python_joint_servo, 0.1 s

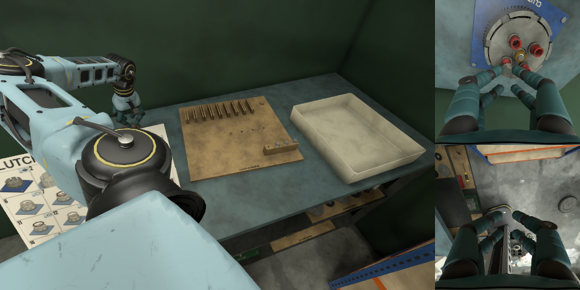R joints 93 64 -81 113 -85 100 -23, 434 -259 273, 0 0 -100, -30 -96 0, 15, tips 19 -16 131, 19 15 131, -19 16 131, -19 -16 131. L joints 75 121 -102 81 -90 66 148, 116 734 121, -13 16 -98, -99 -11 11, 13, tips 19 14 131, 19 -15 131, -19 -14 131, -19 14 131. Torso joints 741. Base. Head 58 49. Camera 93 68 638, 34 56 -75, 85 -52 0
right.servo_j([1.617, 1.110, -1.418, 1.967, -1.481, 1.740, -0.403])
right.gripper.move(0.015)
right.move_thumb(0.019, -0.016, 0.131)
right.move_index(0.019, 0.015, 0.131)
right.move_middle(-0.019, 0.016, 0.131)
right.move_ring(-0.019, -0.016, 0.131)
left.servo_j([1.304, 2.109, -1.785, 1.419, -1.579, 1.149, 2.587])
left.gripper.move(0.013)
left.move_thumb(0.019, 0.014, 0.131)
left.move_index(0.019, -0.015, 0.131)
left.move_middle(-0.019, -0.014, 0.131)
left.move_ring(-0.019, 0.014, 0.131)
torso.move(0.741)
base.move(0.000, 0.000, 0.000)
head.move(1.020, 0.850)

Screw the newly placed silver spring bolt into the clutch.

right.servo_j([1.617, 1.111, -1.418, 1.968, -1.480, 1.741, -0.403])
right.move_thumb(0.019, -0.016, 0.130)
right.move_ring(-0.019, -0.015, 0.130)
left.servo_j([1.310, 2.138, -1.788, 1.459, -1.593, 1.102, 2.362])
left.gripper.move(0.010)
left.move_thumb(0.019, 0.012, 0.131)
left.move_index(0.019, -0.012, 0.130)
left.move_middle(-0.019, -0.010, 0.130)
left.move_ring(-0.019, 0.009, 0.130)
head.move(1.019, 0.850)
